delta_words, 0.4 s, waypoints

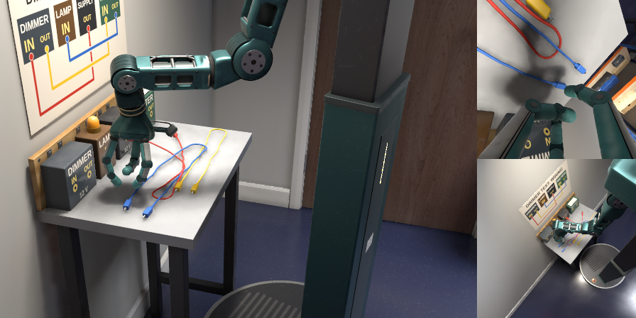R -229 620 1042, -6 91 -42, -13 -42 -90, 30, tips 0 23 124, 21 12 152, -20 12 153. Base. Camera 672, 1 47 88, 100 -3 0

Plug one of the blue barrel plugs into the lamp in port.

R right 2 down 6 near 13 ccw 1 close 1t500500500i500500499m500500499
